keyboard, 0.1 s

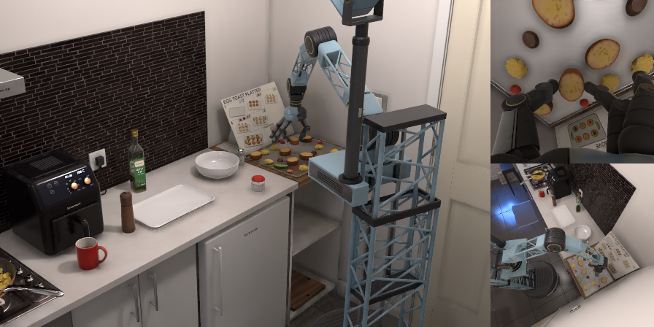R 252 1284 3102, 0 100 1, -99 0 -16, 45, tips 0 -37 176, 30 111 168, 0 32 178, -30 111 168. Camera 1354, 0 42 91, 100 0 0

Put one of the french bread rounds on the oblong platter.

> a10 r13 s17 x15 index 0 -2 1 ring 0 -2 1
